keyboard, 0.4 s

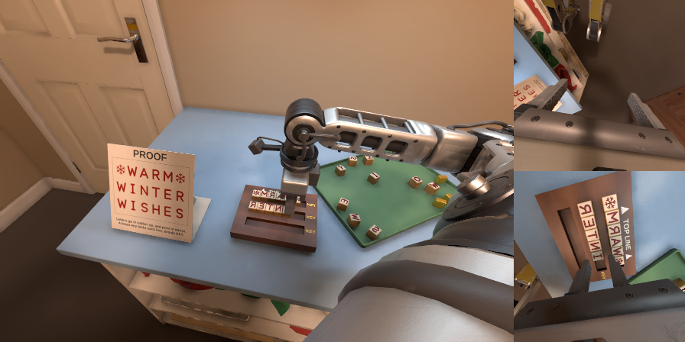R 76 407 332, 0 100 0, 19 0 98, 32. L -298 196 -5, 0 100 0, -79 0 -61, 110. Base. Head -37 43. Camera 473, 0 68 73, 100 0 0

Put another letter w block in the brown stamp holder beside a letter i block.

R> d56 r3 w13 q5
